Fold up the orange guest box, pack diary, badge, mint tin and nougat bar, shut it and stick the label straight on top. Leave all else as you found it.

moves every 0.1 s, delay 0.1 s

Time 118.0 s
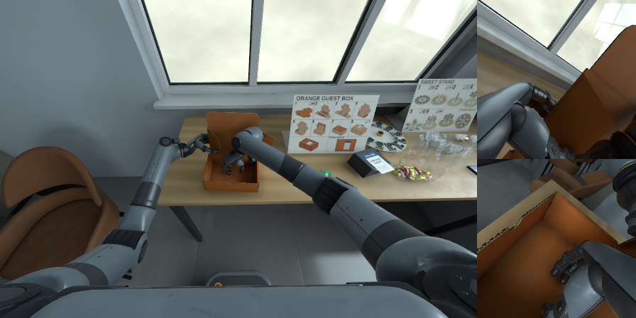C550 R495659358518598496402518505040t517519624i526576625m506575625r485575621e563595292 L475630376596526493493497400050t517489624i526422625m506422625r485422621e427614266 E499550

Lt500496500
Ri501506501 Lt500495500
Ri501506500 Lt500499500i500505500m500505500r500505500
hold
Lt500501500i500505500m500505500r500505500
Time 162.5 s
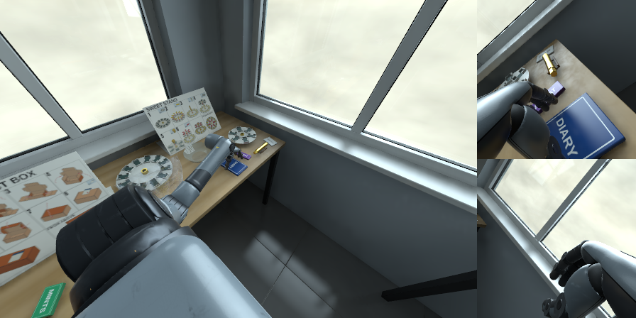C544 R630578273514593535533463587030t517524623i526570625m506570624r485570621e597526148 L494660404500600500436500424096t517513622i529394623m506393625r482393621e447615303 E542544

L500505500
hold
hold
L500501500
L500503500
L500504500
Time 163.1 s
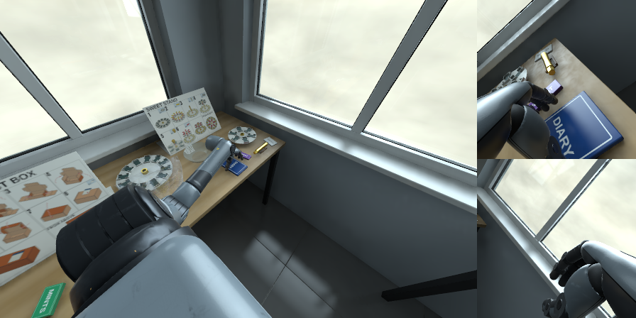C544 R630578273514593535533463587030t517524623i526570625m506570624r485570621e597526148 L494662404500600500436500424096t517513622i529394623m506393625r482393621e447615303 E542544

L500505500
L500505500
L500500500
hold
hold
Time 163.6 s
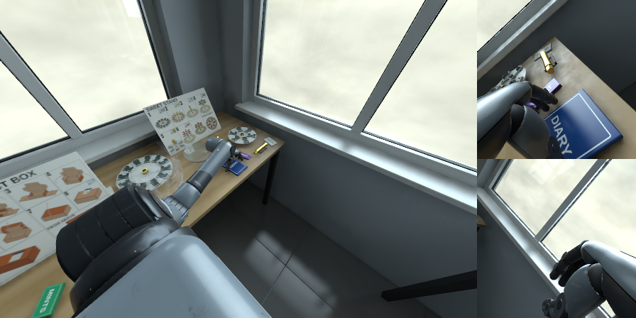C544 R630578273514593535533463587030t517524623i526570625m506570624r485570621e597526148 L494662404500600501436501424096t517513622i529394623m506393625r482393621e447615303 E542544

hold
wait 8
Lt500489502i499509502m500505500r500505500
Li499510502
Lt500492501m500505500
Lt500501500i500501500m500505500r500504500
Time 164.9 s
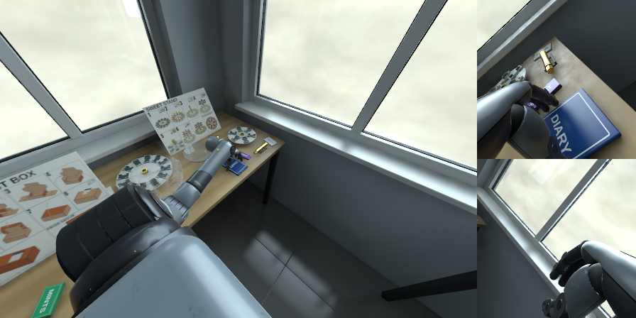C544 R630578273514593535533463587030t517524623i526570625m506570624r485570621e597526148 L494662404500600500436501424090t517505623i528401625m506397624r482398621e447615303 E542544

L501501500i500499500m500505500r500504500
L500502499m500505500r500504500
L500503499m500506500r500504500
Lr500504500
L500503500m500506500r500499500
L499504499m500506501
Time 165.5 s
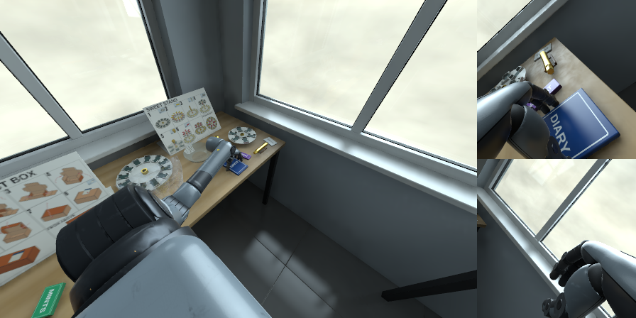C544 R630578273514593535533463587030t517524623i526570625m506570624r485570621e597526148 L494663405501600501435501424090t517508623i528400625m506402624r483402621e448615303 E542544

L499504499m500506501
Lm500502501
Lt500492502i500503501m500503501
Lt500486502i500507501m500504500r500501500
Lt500481503i499509502m500507501r500502500
Lm500508500
Lt501484502r500502500
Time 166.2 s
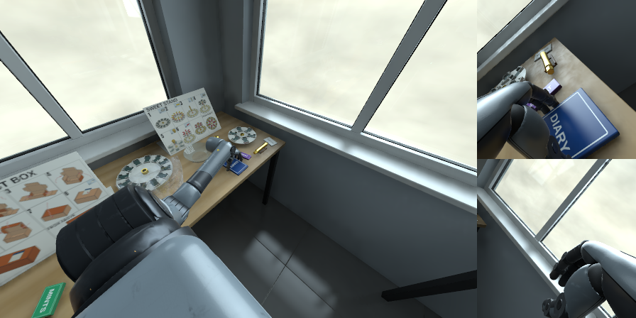C544 R630578273514593535533463587030t517524623i526570625m506570624r485570621e597526148 L494663405501600501436501424086t516504624i528402626m506402624r483402621e448615303 E542544

Li500508501
Lr500502500
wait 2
L500498500
L499495499
L499486500r500503501
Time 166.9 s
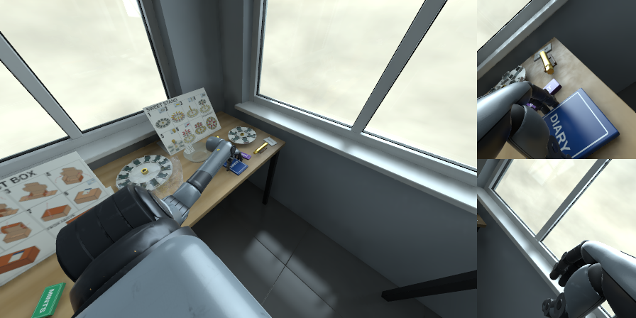C544 R630578273514593535533463587030t517524623i526570625m506570624r485570621e597526148 L494662404500600500436501424085t517505624i528403625m506403624r483402621e447615303 E542544

L500476500
L500465500
L502457498500501500500
L511456488502503498500r500501500
L521458478503506495500
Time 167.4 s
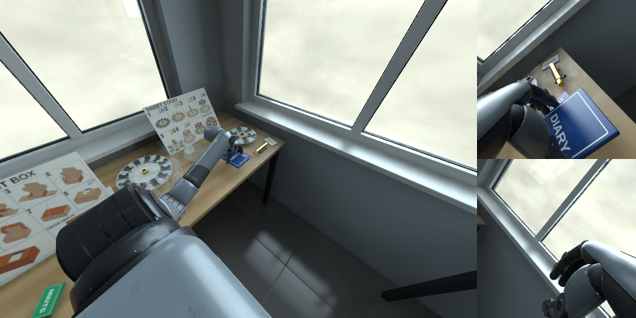C544 R630578273514593535533463587030t517524623i526570625m506570624r485570621e597526148 L496643402502600502434503425085t517505624i528403625m506403624r483403621e445614304 E542544

L525459472503507495500
L526458471504507495500
L526459471504508495500
L527459472503508494500
L527459472503508494500
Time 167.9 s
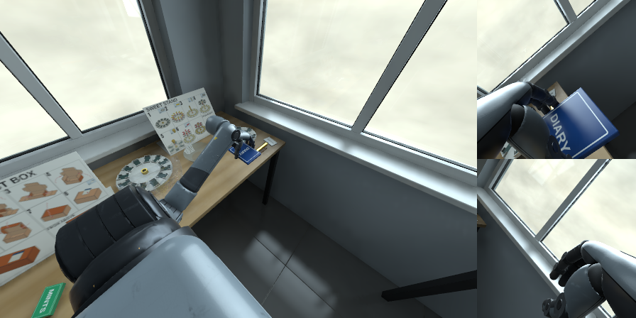C544 R630578273514593535533463587030t517524623i526570625m506570624r485570621e597526148 L510621387512599509425515435085t517505624i528403625m506403624r483402621e444615300 E542544

L526459472503508495500
L527458471503508495500
L526459472504507494500e512500505
L526459472504507494500
L526459472503508495500
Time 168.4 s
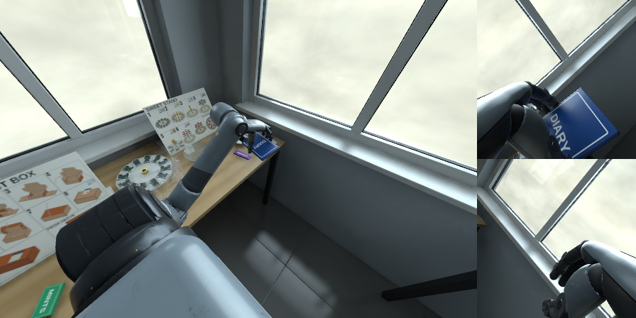C544 R630578273514593535533463587030t517524623i526570625m506570624r485570621e597526148 L526596370524596514418528449085t517505624i528403625m506403624r483402621e448615302 E542544

L526459472503508495500
L525461473503507495500
L520467478503506496500
L514476484502504497500
L507488491501502498500
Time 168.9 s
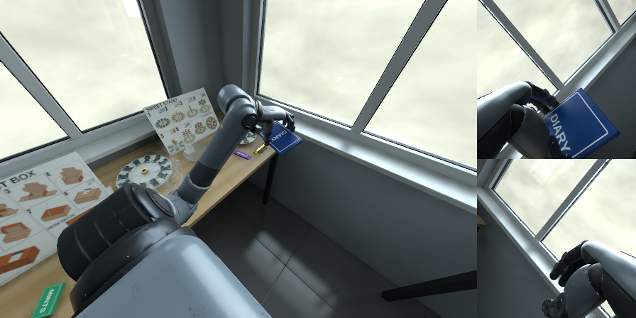C544 R630578273514593535533463587030t517524623i526570625m506570624r485570621e596526148 L537580359532593516416536459085t517505624i528403625m506403624r483402621e455612309 E542544

L503496497
hold
hold
hold
B500500494
B500500487
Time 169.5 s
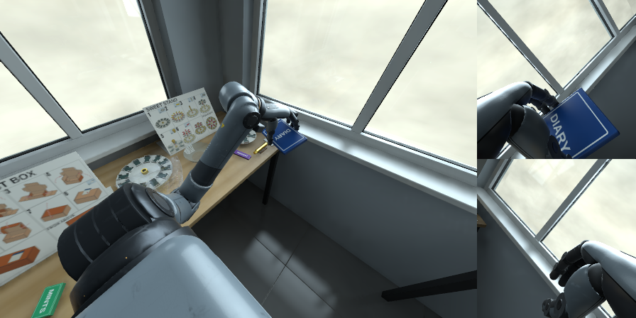C544 R630578273514593535533463587030t517524623i526570625m506570624r485570621e596526148 L538579358533593516416536460085t517505624i528403625m506403624r483402621e456612310 E542544

Lt499485502r500502500 B500500485
hold
hold
hold
B500500500
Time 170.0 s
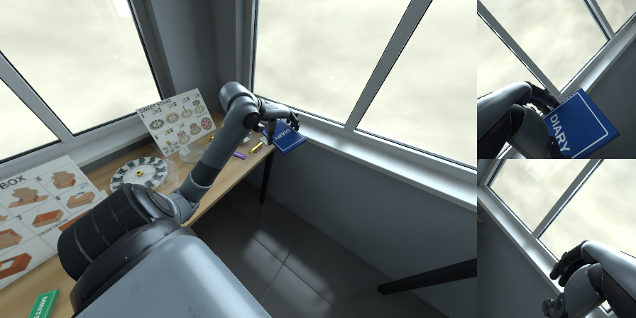C544 R630578273514593535533463587030t517524623i526570625m506570624r485570621e596526148 L538579358533593516416536460086t516505624i528403625m506403624r483402621e455612310 E542544

B494500499
B482500498
Lt502484502i500507501 B469500498
B456500497
B447500497
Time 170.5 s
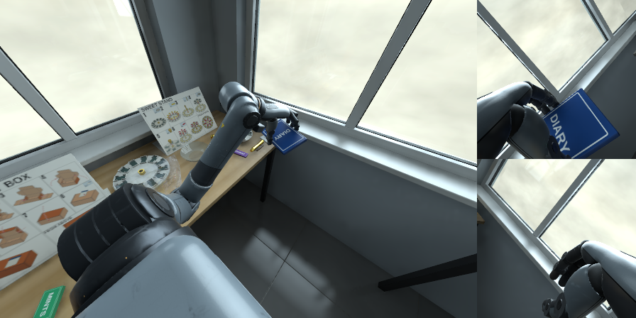C544 R630579272513593534533463587030t517524623i526570625m506570624r485570621e593526145 L537579358532593515416536460086t516505624i528403625m506403624r483402621e452612306 E542544

B441500496
B441500496
B443500495
B451500496
B461500497
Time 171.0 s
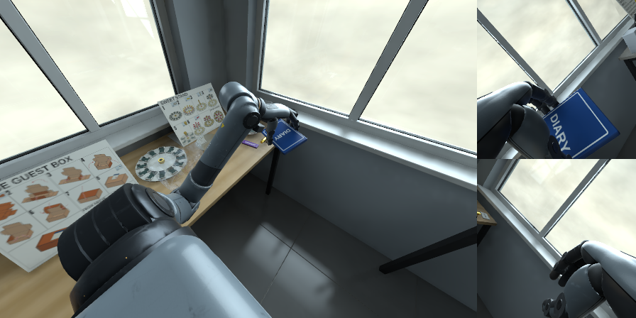C544 R630578273514593535533462587030t517524623i526570625m506570624r485570621e595526147 L538578358533593516416537460085t517505624i528403625m506403624r483402621e454612308 E542544

B473500498
B487500499
hold
hold
hold
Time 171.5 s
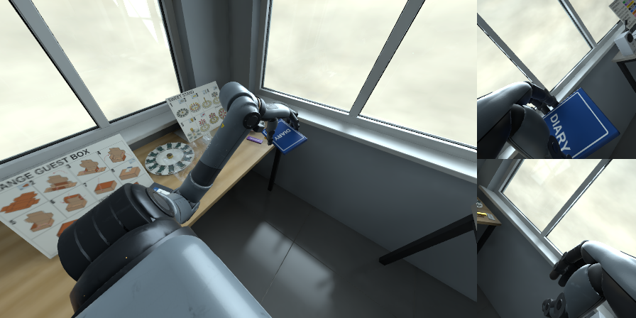C544 R630578273514593535533462587030t517524623i526570625m506570624r485570621e597526148 L538579358533593516416537460085t517505624i528403625m506403624r483403621e456612310 E542544

Lt500485502i500507501r500502500
hold
hold
hold
hold
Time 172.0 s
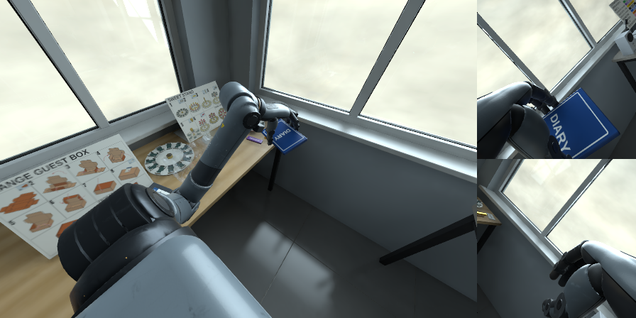C544 R630578273514593535533463587030t517524623i526570625m506570624r485570621e597526148 L538579358533593516416537460085t517505624i528403625m506403624r483403621e456612309 E542544

hold
Li500507501r500503501
B500500503
B500500509
Lt499485502i500507502r499502500 B500500518
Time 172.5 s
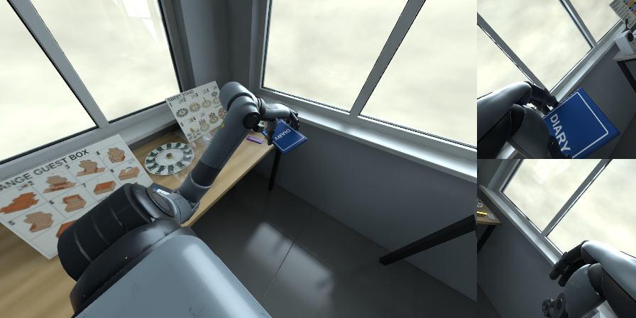C544 R630578273514593535533463587030t517524623i526570625m506570624r485570621e597526149 L538579358533593516416536460085t517505624i528403625m506403624r483403621e455612309 E542544

B500500527
R499500501 L498500501 B500500535
B500500541
R499499501 B500500548
B500500554
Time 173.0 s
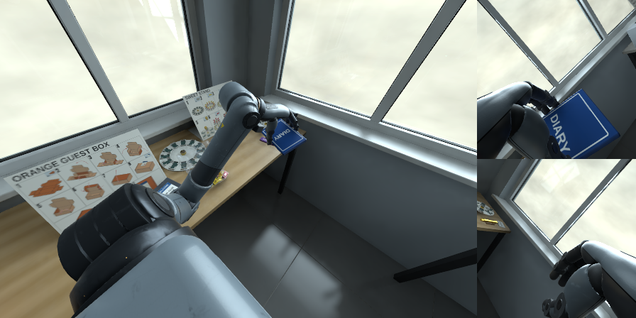C544 R630578273514593535533463587030t517524623i526570625m506570624r485570621e598527150 L537579358533593516416536460086t516505624i528403626m506403624r483403621e453612309 E542544

L499499500 B500500560
R499500501 B500500565
B500500570
Lt501485502i500507500r499503501 B500500573
B500500577
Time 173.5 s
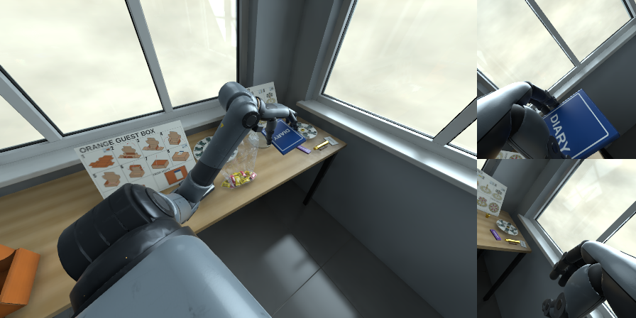C544 R630578273514593535533463587030t517524623i526570625m506570624r485570621e597527148 L537579358533593516416536460086t516505624i528403626m506403624r483403621e455612309 E542544

B500500581
L499500500t501485502i500507501r499501500 B500500582
B500500582
B500500584
B500500584
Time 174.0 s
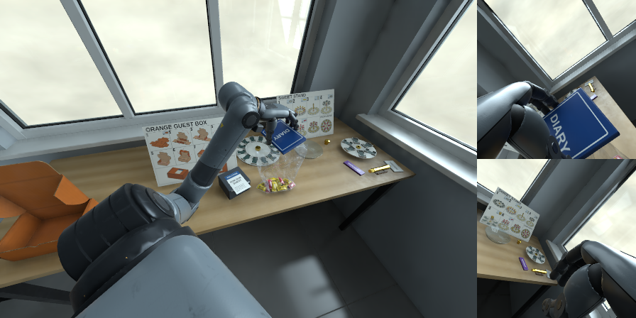C544 R630578273514593535533463587030t517524623i526570625m506570624r485570621e597527148 L537579358533593516416536460086t516505624i528403625m506403624r483403621e455612309 E542544

B500500582
B500500580
B500500578
B500500573
B500500569
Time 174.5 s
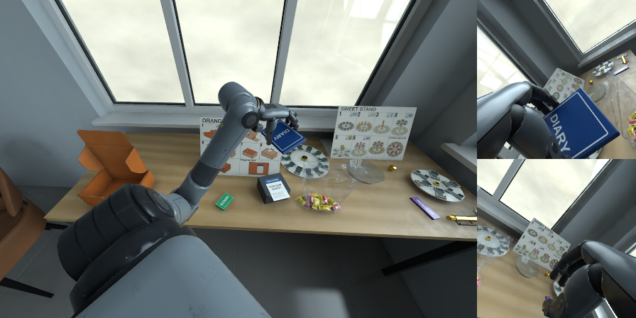C544 R630578273514593535533463587030t517524623i526570625m506570624r485570621e599527151 L537579358533593516416536460086t516505624i528403625m506403624r483403621e453612308 E542544

L500499499 B500500565
B500500559
Lt502485502i500507501r499502500 B500500553
B500500546
L501499499 B500500539
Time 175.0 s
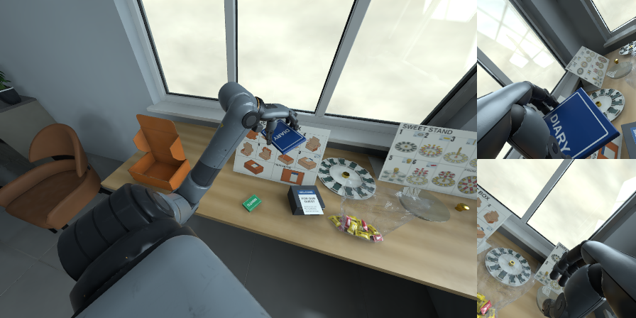C544 R630578273514593535533463587030t517524623i526570625m506570624r485570621e597527148 L537579358533593516416536460085t517505624i528403625m506403624r483403621e455612309 E542544

R500500498 B500500531
Lt500485502i500507501r499502500 B500500524
Li501507501r499502500 B500500516
R501500499 L501500499i501507501r499502500 B500500508
Lt499485502i501507501r499502500
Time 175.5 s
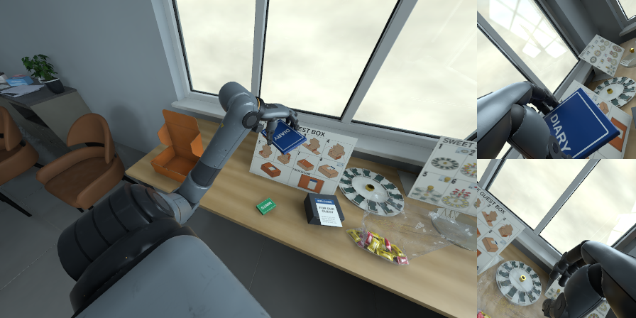C544 R630578273514593535533463587030t517524623i526570625m506570624r485570621e597527148 L537579358533593516416537460085t517505624i528403625m506403624r483403621e455612309 E542544

L501499499i501507501r499502501
Li501507501r499502501
Li501507501r499502501
Li501507501r499501500
Li501507501r499501500
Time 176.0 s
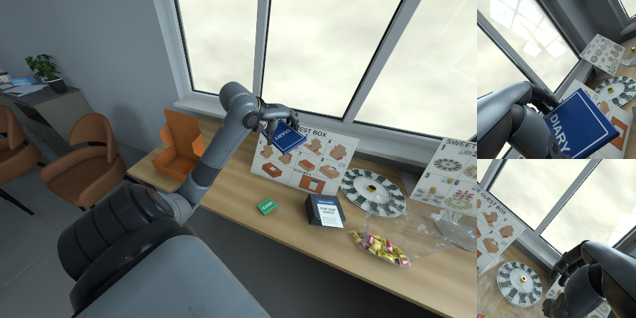C544 R630578273514593535533463587030t517524623i526570625m506570624r485570621e597527148 L538579358533593516416536460085t516505624i528404625m506403624r483403621e455612309 E542544

Li501507501r499501500
Li501507501r499501500
Lt501485502i501507501r499502500
Li501507501r499502500
L493501501500499500500i501507501r499502500
L482504503499497501500i501507501r499502500
L467508505498495502500i501507501r499502500
L452511508497493503500i501507501r499502500
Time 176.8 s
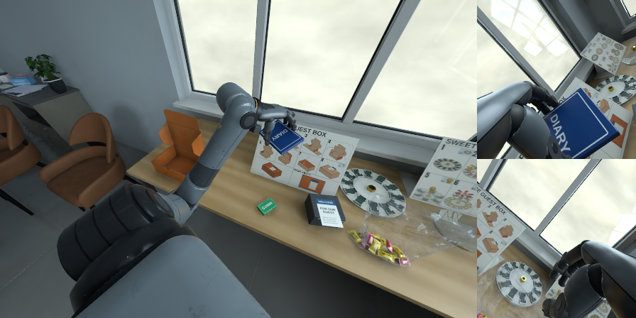C544 R630578273514593535533463587030t517524623i526570625m506570624r485570621e596526148 L532580359531594516417535457085t517505624i528404625m506403624r483403621e451613307 E542544

L445513509496492504500i501507501r499502500
L443514510496492504500i501507501r499502501
L443515510497491504500i501507501r499503501
L444515510497491504500i501507501r499502501e483505480
L443514510496491504500t500485502i501507501r499501500
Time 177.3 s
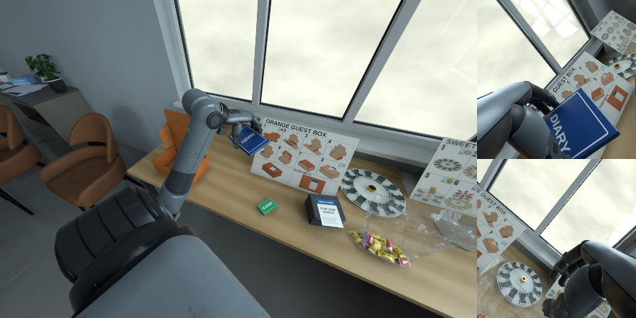C544 R630578273514593535533463587030t517524623i526570625m506570624r485570621e597527148 L502588364523596514423527442086t517505624i528404625m506403624r483403622e439616296 E542544

L444514510496492504500i501507501r499501500
L443515510496492504500i501507501r499501500
L443515510497491504500i501507501r499501500
L443514510497491504500i501507501r499501500
L444514509496491504500i501507501r499502500
